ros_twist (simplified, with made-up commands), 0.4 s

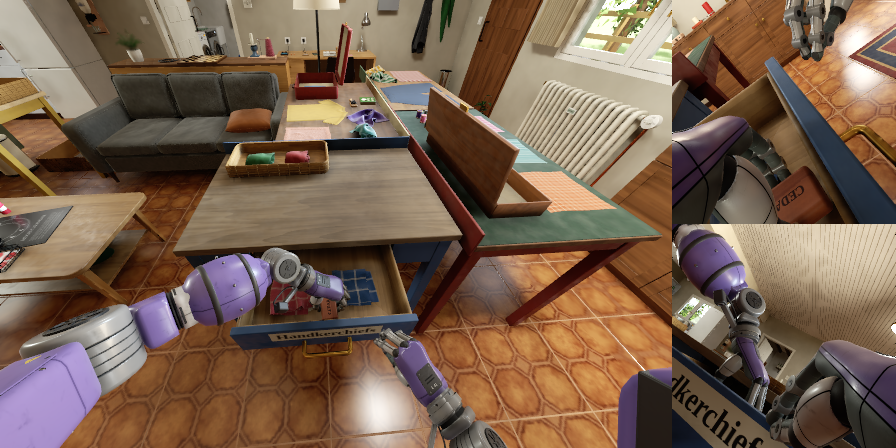R 322 -126 781, 71 35 -62, 55 27 79, 0, tips 15 42 124, 24 50 125, 6 51 125, -10 41 60. L 440 -14 725, 0 0 -100, 0 100 0, 39, tips 16 -17 125, 21 -72 125, 4 -71 125, -13 -71 122. Base. Head -5 45. Camera 162 -7 1331, 70 -6 -71, -9 -100 0

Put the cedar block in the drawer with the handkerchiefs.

right_twist: {linear: {x: 0.000, y: 0.000, z: 0.000}, angular: {x: 0.00, y: 0.00, z: 0.00}}
right_gripper: {position: 0.000}
right_thumb: {thumb_x: 0.000, thumb_y: 0.000, thumb_z: 0.000}
right_index: {index_x: 0.000, index_y: 0.000, index_z: 0.000}
right_middle: {middle_x: 0.000, middle_y: 0.000, middle_z: 0.000}
right_ring: {ring_x: 0.000, ring_y: 0.000, ring_z: 0.000}
left_twist: {linear: {x: -0.003, y: -0.002, z: -0.057}, angular: {x: 0.00, y: -0.02, z: 0.00}}
left_gripper: {position: 0.025}
left_thumb: {thumb_x: 0.000, thumb_y: 0.000, thumb_z: 0.000}
left_index: {index_x: 0.000, index_y: 0.000, index_z: 0.000}
left_middle: {middle_x: 0.000, middle_y: 0.000, middle_z: 0.000}
left_ring: {ring_x: 0.000, ring_y: 0.000, ring_z: 0.000}
cmd_vel: {linear: {x: 0.000, y: 0.000}, angular: {z: 0.000}}
head: {pan: 0.00, tilt: 0.00}
